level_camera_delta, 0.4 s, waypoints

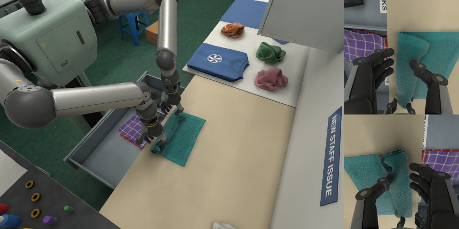R -107 751 404, 3 100 1, -87 2 50, 31, tips 0 -25 146, 23 24 147, 0 24 147, -23 24 147. L -33 750 564, 0 100 -1, 87 0 -49, 31, tips 0 25 145, 23 -24 147, 0 -24 147, -23 -24 147. Base. Camera 1592, -4 81 59, 100 4 0

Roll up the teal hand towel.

R497529501500500500501t500499499i500500500m500500500r500500500 L497531501500500500501t500500500i500501500m500500500r500500500 B500500500
